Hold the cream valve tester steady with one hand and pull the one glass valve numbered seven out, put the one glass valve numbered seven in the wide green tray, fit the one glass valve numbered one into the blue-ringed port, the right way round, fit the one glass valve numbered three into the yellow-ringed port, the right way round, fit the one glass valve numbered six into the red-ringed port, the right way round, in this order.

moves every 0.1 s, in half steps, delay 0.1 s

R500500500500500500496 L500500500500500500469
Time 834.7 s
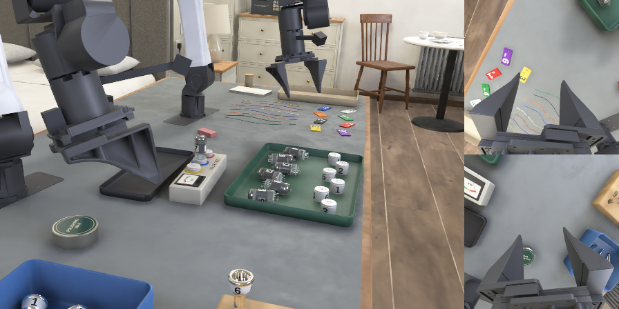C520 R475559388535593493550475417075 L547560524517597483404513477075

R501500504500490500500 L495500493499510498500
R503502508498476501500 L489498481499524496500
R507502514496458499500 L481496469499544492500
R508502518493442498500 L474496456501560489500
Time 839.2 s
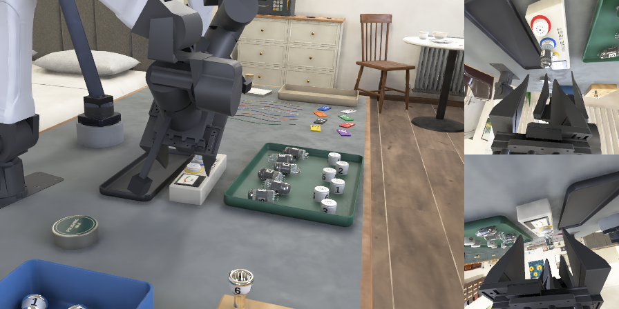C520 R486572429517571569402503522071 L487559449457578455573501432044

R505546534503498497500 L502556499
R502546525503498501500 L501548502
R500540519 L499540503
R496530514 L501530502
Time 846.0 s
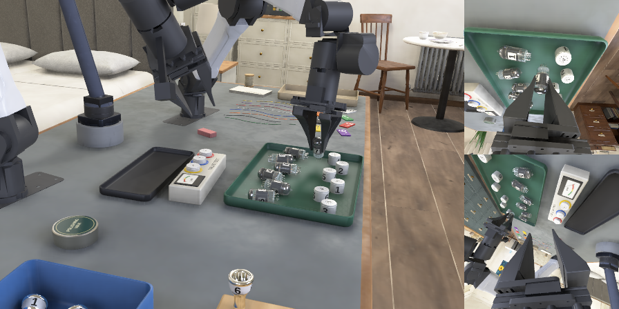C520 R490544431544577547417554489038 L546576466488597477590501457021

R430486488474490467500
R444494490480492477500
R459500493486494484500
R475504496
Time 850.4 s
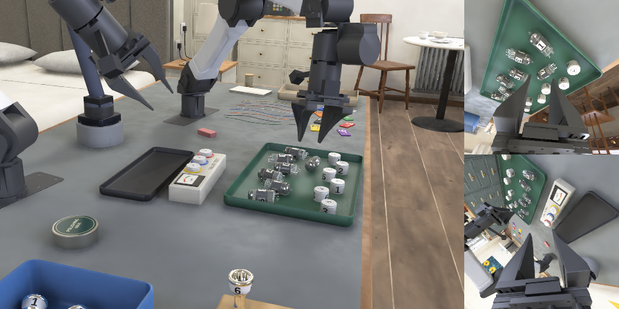C520 R475541428558573537432568473038 L542571467494598480598510517038

L500496517501444504500
L500496517501444504500
L500496517501444504500
L500496517501444504500
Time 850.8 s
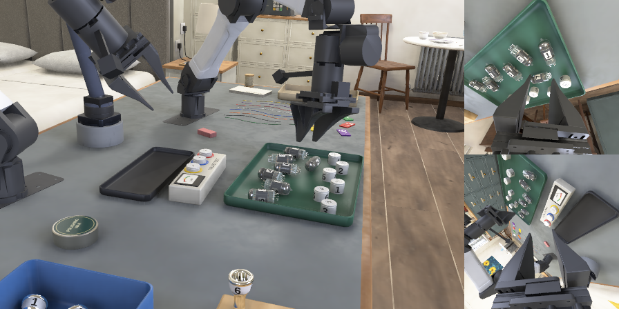C520 R475541428558573537432568473038 L541572471497598481585513552038

L500496519501444504500
L500496517501446504500
L500496517501450504500
L501496515501456502500
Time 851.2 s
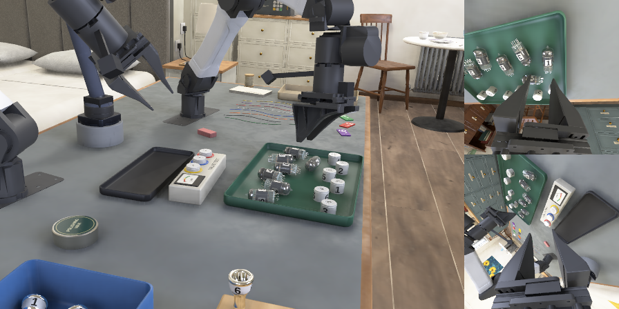C520 R475541428558573537432568473038 L541573474500598482560515579038

L501494510498466501500
L501494508498478501500
L502492506499488498500
L503494503499494498500
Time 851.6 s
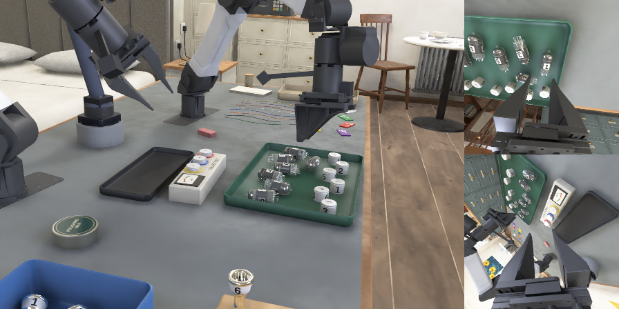C520 R475541428558573537432568473038 L540573475501598482543515589038

hold
L501492502
L501494502
L503504501496498501500
L500516500494496502500
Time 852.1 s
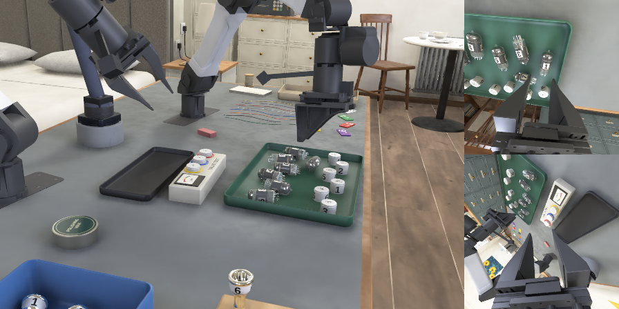C520 R475541428558573537432568473038 L540573476501598483542515589038

L498534501495496504500
L497546503498496505500
L499544503
L501538502499498504500
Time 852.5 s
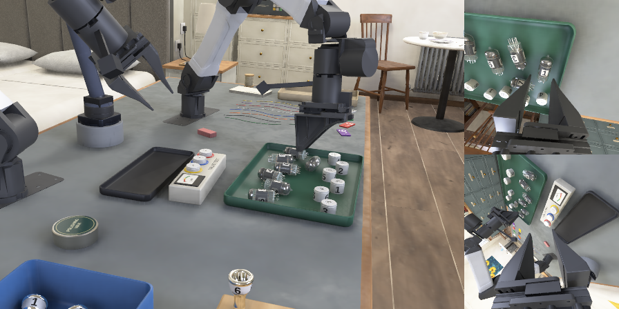C520 R475541428558573537432568473038 L540579476500598480541518590038

L497532503
L495526504
hold
hold
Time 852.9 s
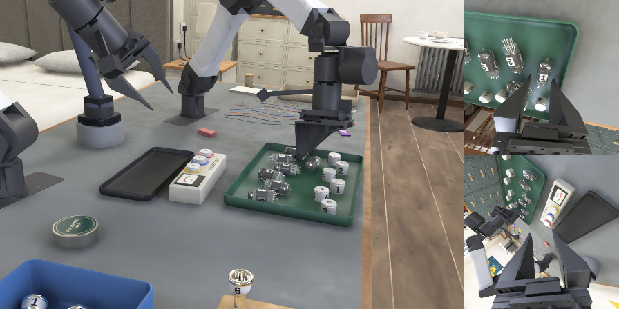C520 R475541428558573537432568473038 L540582475499598479540519589038

hold
L497512503501500504462
hold
hold
hold
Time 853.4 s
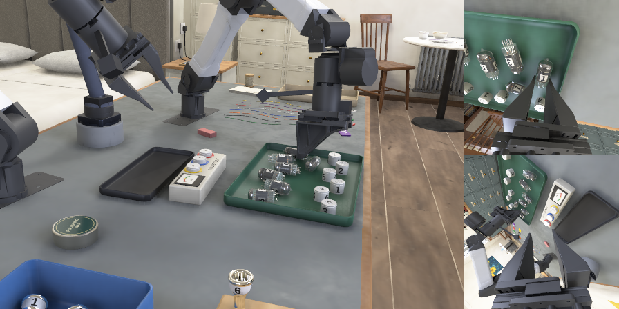C520 R475541428558573537432568473038 L540583476499598479540519589021

hold
hold
R507510519497500499500 L500486500500500500500
R519516542 L499460496496498501500
R529520566497498497500 L477436489493494511500
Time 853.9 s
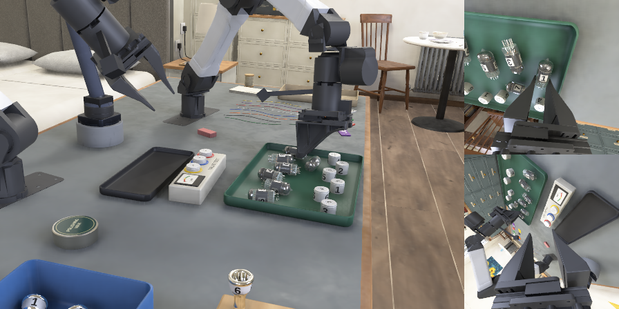C520 R476541431558573536432568472038 L540582476499598480540519590021

R536518579495498493500 L446420478491488522500
R538520591497498491500 L418416478491480535500
R536522591499498490500 L399424476492476545500
R536522591502498489500 L388432475494474551500
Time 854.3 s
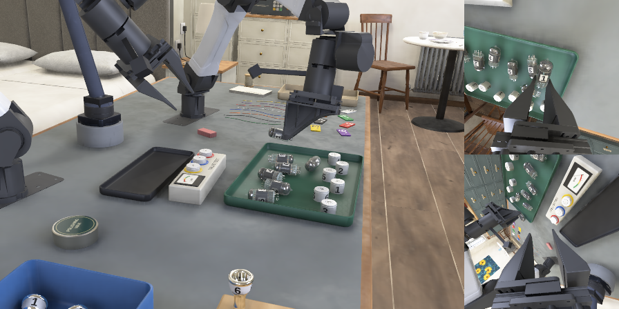C520 R483544446562570536436571470038 L528570473482596477527528592021

R536522591504498488500 L388438475499474551500
R533520584506500487500 L398448480502478548500
R527518571507500489500 L412456484504480543500
R518514553506500492500 L435466489504484530500
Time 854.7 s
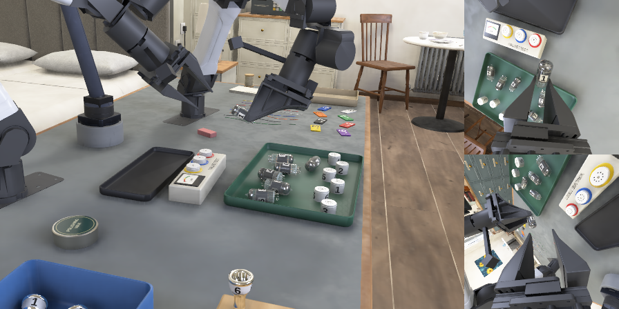C520 R490547463567563538443578472038 L508561469456585472502532595021

R512512536 L455472492503490520500
R507512519502500499500 L473480495502494512500
R503508508 L487486498500498506500
L492490501
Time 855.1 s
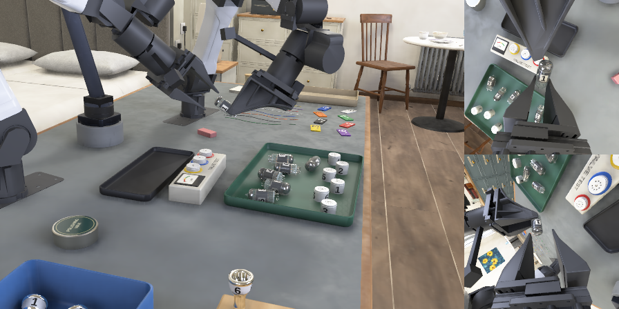C520 R493548469569561540445579473038 L501557467448580471492529595021

hold
R502502506
R512500511501500497500
R524500515503498497500
R532500519
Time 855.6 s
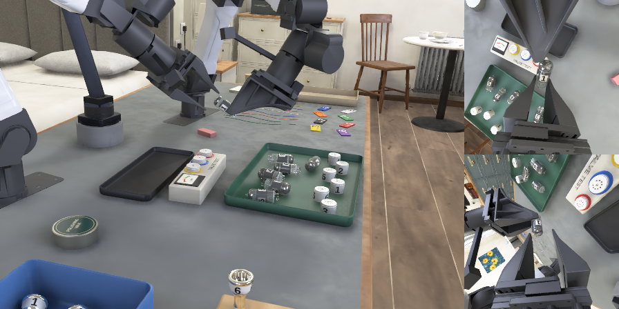C520 R493549469569561540445579473038 L501557467448580471492529595021

R534502520
R531502517502500495500
R525504512
R518502509
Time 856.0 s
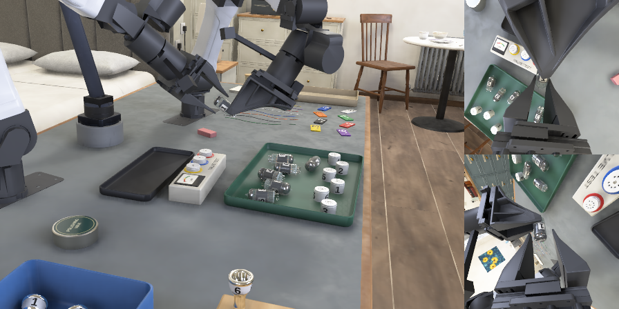C520 R498551472569560541446580473038 L501557467448580471492529595021

R515500506
R510496505
hold
hold
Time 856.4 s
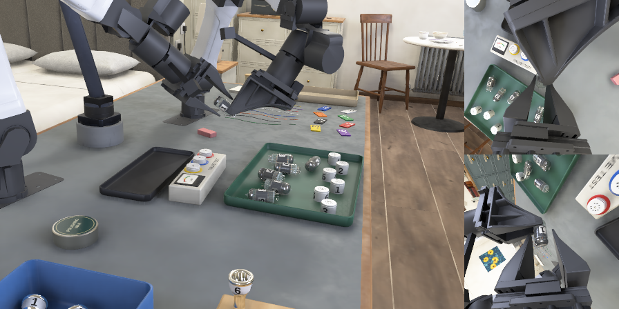C520 R500552473569559541447580474038 L501557467448580471492529595021

R508494504501498497462
hold
hold
hold
hold
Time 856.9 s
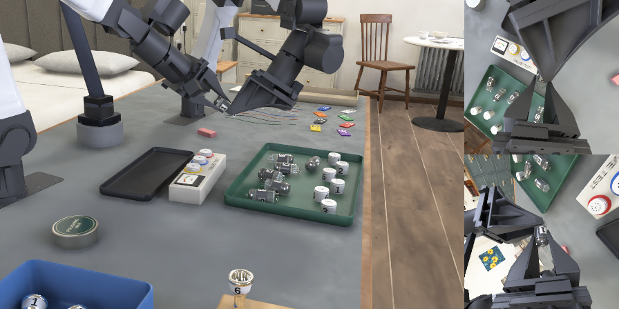C520 R500552473569559541447580473021 L501557467448580471492529595021

hold
L496492499498500501521
hold
hold
hold
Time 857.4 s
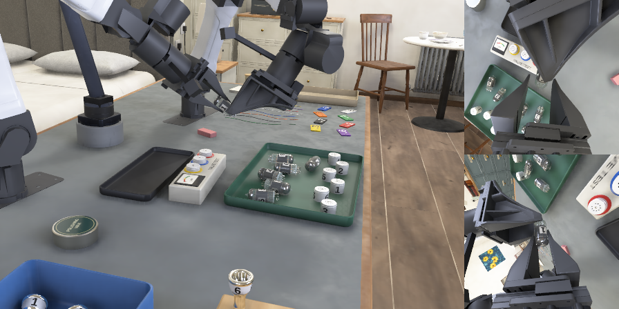C520 R500552473569559541447580473021 L501557467448580471492529595042

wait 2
L503484503
L515476506499500498500
R505496502500500500500 L535464505501502489500
R504496501501500502500 L560460509501502478500
R500500494503504509500 L575470533505502465500
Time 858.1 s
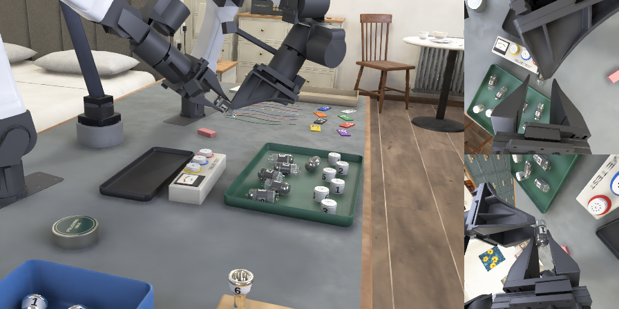C520 R500552473569559541447580473021 L504554468449581472493529596042

R495504485505506521500 L576488560508504455496
R489508474508510535500 L574500580512504449500
R486508467511514545500 L572502592511504447500
R486510465513518550500 L569504595514502449500
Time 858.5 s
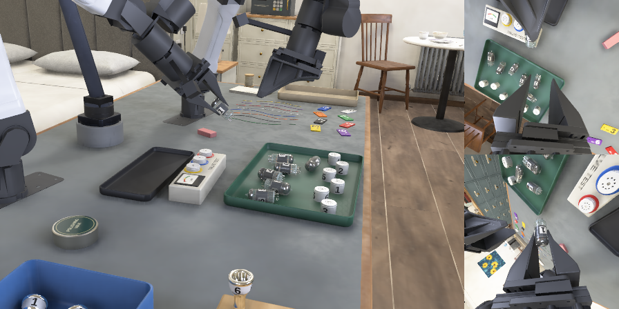C520 R498554470562567541436573477021 L518551477473593477502525597038

R486510465515518550500 L566506592517500452500
R484510465515520550500 L558506583517500458500
R483508464516522547500 L550508572515500465500
R486510465518524547500 L536506555512498475500
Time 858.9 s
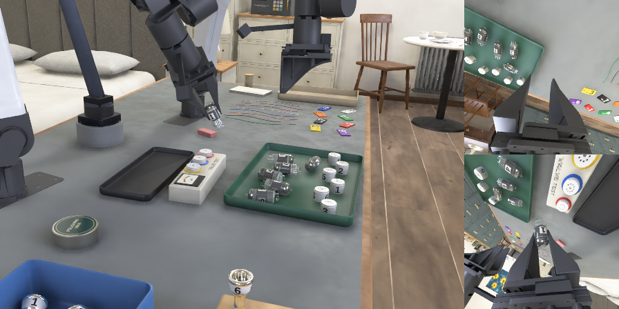C520 R495556463542580542413550492021 L531552494504599487509512599038

R486512465518524547500 L524502540508498480500
R484516467518524545500 L512498523504500488500
R485520469519524542500 L506498513
R488532479515520531500
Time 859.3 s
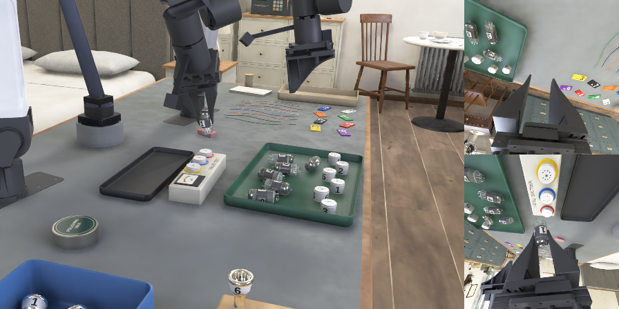C520 R492558456523585547403521511021 L536553502517598494509505599038

R494542487509512520500
R495536493
R494528496
R497518499501502504500
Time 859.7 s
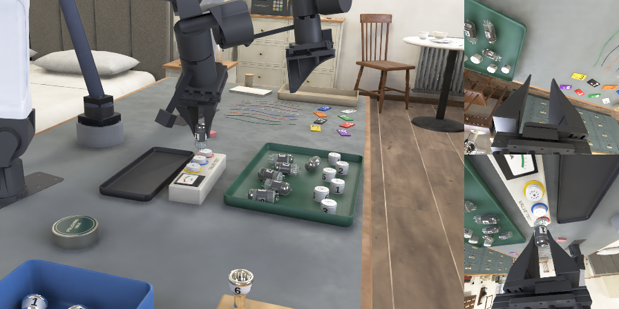C520 R490564453516585551402506520021 L537554502517598494509505599038

R497512499
hold
hold
R498510501501498504500
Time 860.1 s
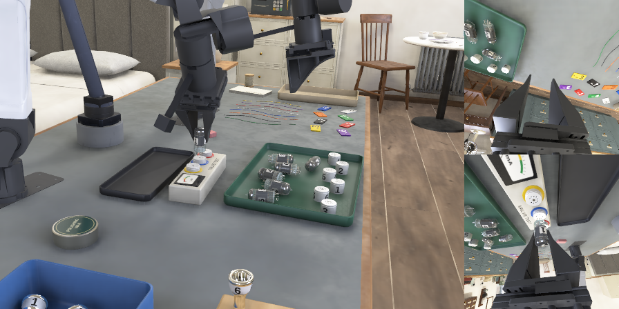C520 R490566453515585550402506520021 L537554502517598494509505599038

R499514503503496503500
R499514503
R498512501
hold
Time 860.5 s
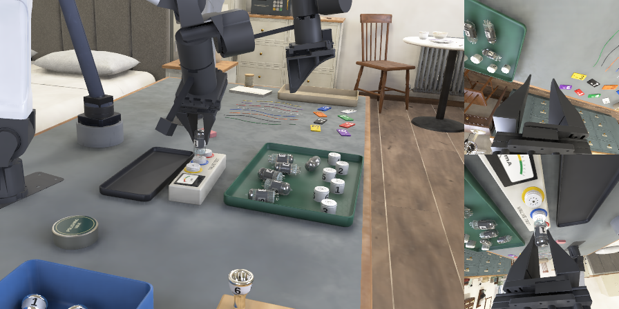C520 R490567453514585551402505519021 L537554502517598494509505599038

R498512501
hold
hold
R487520492496504508500
R474534486492506513500
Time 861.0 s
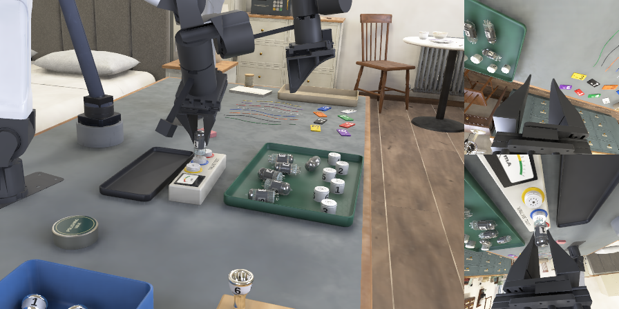C520 R490567453514584552402505519021 L537554502517598494509505599038

R455552475485500524500
R437568465480494534500
R424580458476498540500
R417588455473504545500
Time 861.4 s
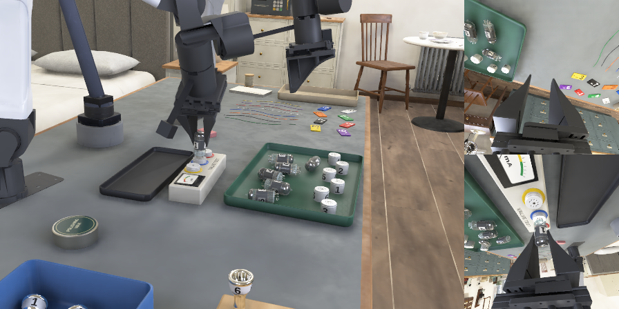C520 R489568453513585551402504517021 L537554502517598494509505599038

R408596449471506550500
R399602446468504553500
R392608440466502556500
R384612434463504559500
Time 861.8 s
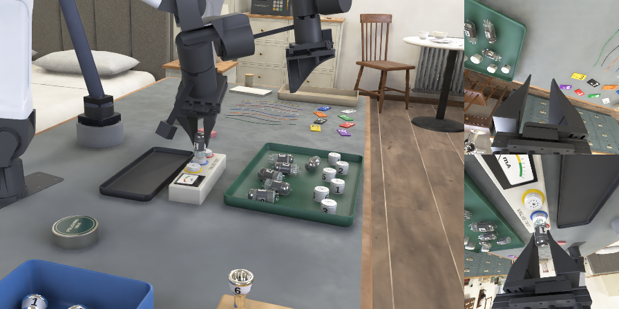C520 R489569453512585551402503519021 L537554502517598494509505599038

R377614432462502562500
R371618428459502565500
R375610431460502562500
R382602435463502557500
R399592440467502552500
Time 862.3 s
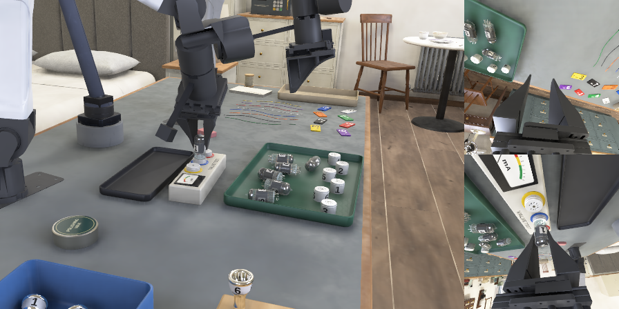C520 R489570453513585551402503519021 L537554502517598494509505599038

R417580450473502543500
R434570462478502535500
R447558470482502527500
R463542479488500519500
R480524486493500511500
R496504495498498501500
R510490503502498493500
R513486506504498492500
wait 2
R505494502501498497500
R502500499500500500510
hold
R503500501
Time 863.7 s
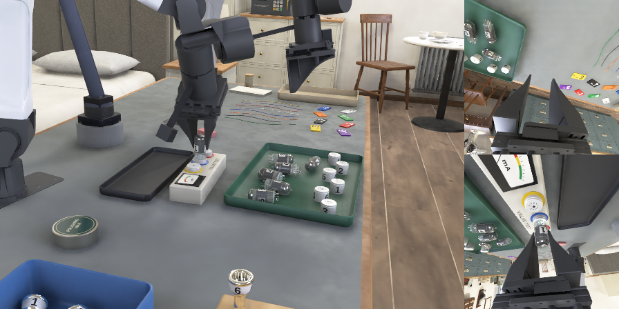C520 R490569453514584552402505519031 L537554502517598494509505599038

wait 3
R502484499
R504464501501500497500
R505436502502500495500
R508410504504498492500 L500500500
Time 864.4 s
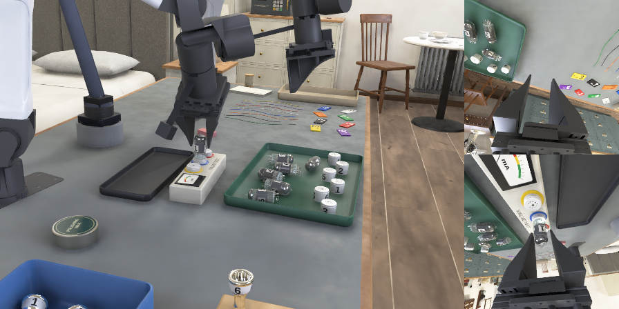C520 R490567453513585552402504519031 L537554502517598494509505599038

R518400509509490484500 L493512486503500497500
R526406514517480477507 L487528469506498494500
R517430511521474469500 L477542445509498489500
R502452506522472465500 L472550431507496485500
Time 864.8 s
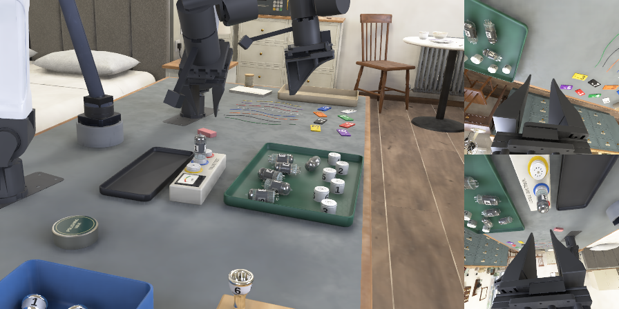C520 R493552455517580557401511513038 L536555499519598495509503600038

R492464503522470459500 L468554424506496481500
R488470502521470457500 L468556426504496480500
R483476500518472456500 L468556426503498478500
R480478498518474456500 L469554428501498478500
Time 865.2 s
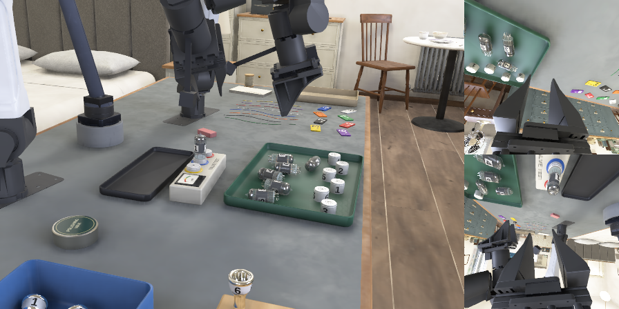C520 R493544456523566571406535497038 L530564485531595498507500600038

R480478498518474454500 L471548436498498482500
R480478498515476452500 L475542445497498484500
R483480500512480456500 L479534458498498488500
R485484499510484463500 L488526472501498489500
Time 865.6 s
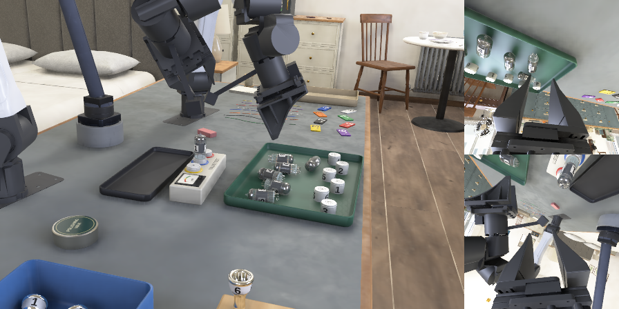C520 R489540455527550582423562488038 L525571472544590496506502600038

R489488499509488470500 L493518486
R491492499505490479500 L498512494501500497500
R494494500504494488500
hold
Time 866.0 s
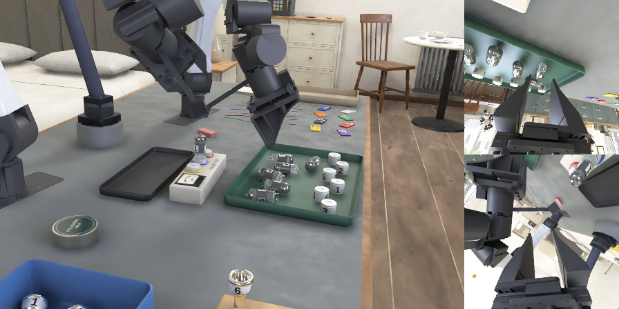C520 R487538455529541587438577485038 L523574468547588496506502600038

hold
hold
L505518502
L511528502
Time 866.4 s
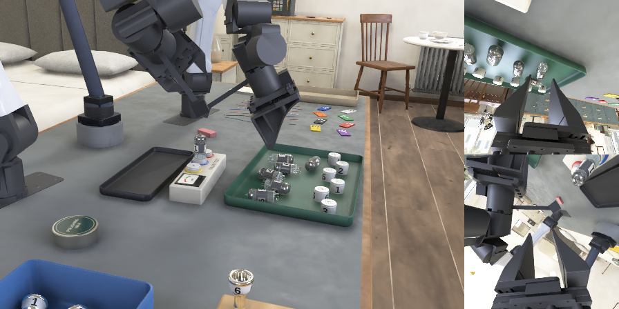C520 R487538455529540587439578485038 L523574468548588495506502600038

L512538504503502501500
L514540504
L508540506
L503534503
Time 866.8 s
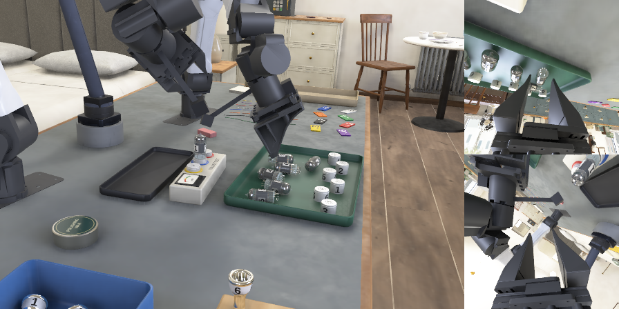C520 R487538455529540587439578485038 L526579468548588495506502600038

L499528504
hold
L499516504
hold
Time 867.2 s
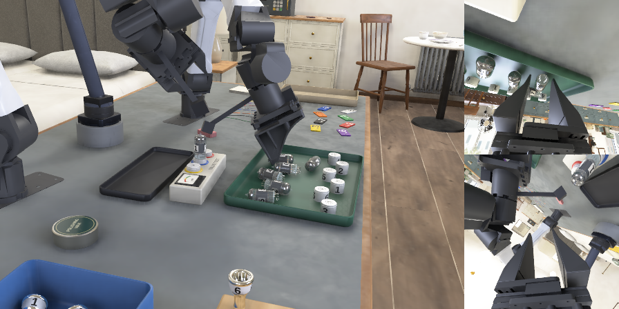C520 R487538455529540587439578485038 L526582468548588495506502600038

L499512504503502501462
hold
hold
hold
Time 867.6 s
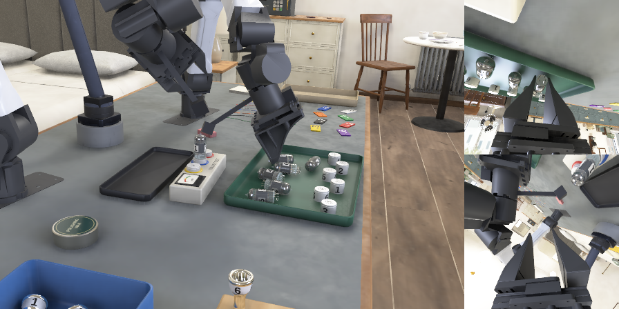C520 R487538455529540587439578485038 L526582467548588495507503600021

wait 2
L500488500500500500500
R497500499 L501464496498502501500
R497500499500500500500 L495446493499514509500
R497502499 L485434488499530515500
L479442488499540522500
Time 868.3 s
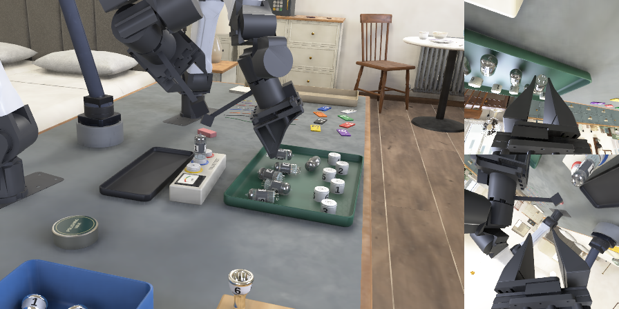C520 R487538455529540587439578485038 L524578468544590494512501599021

L475458490500546525500
L474466492499548528500
L473470490497550527500
L472474493494550525500
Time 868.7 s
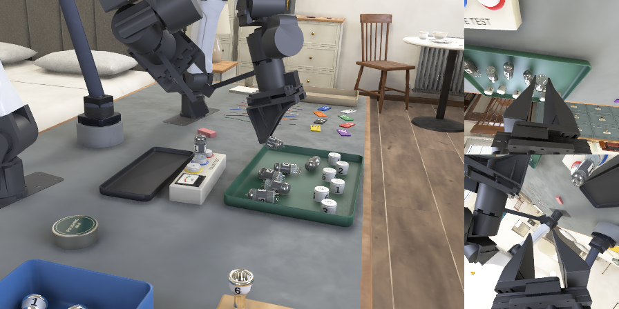C520 R487538455529540587439578485038 L519571466524596484542505591021

L472478493493550523500
L473478495491550524500
L475478494489550523500
L475478494484550520500
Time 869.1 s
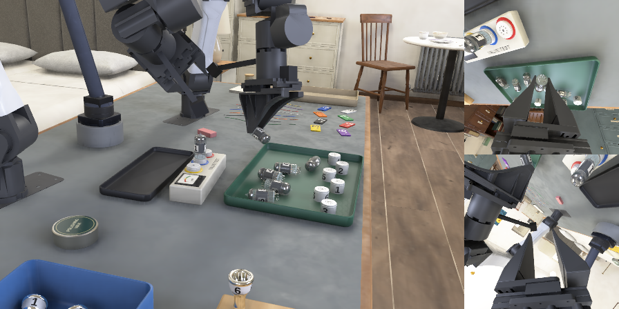C520 R487538455529540587439578485038 L513566465501597474568518571021

L472476493481550519500
L472472493477550519500
L472464493472548516500
L475464494469546515500
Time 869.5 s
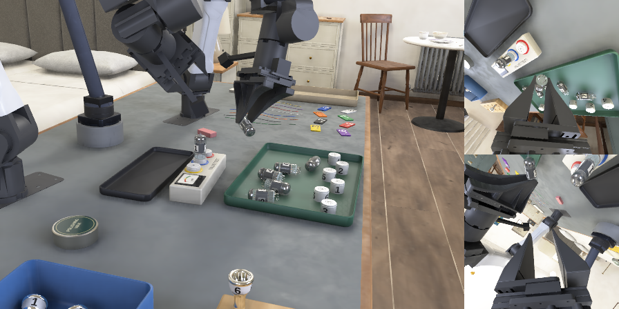C520 R487538455529540587439578485038 L507561464478591466584536541021

L473462495467544514500
L472460497464544512500
L472462497462542511500
L470464500460540512500
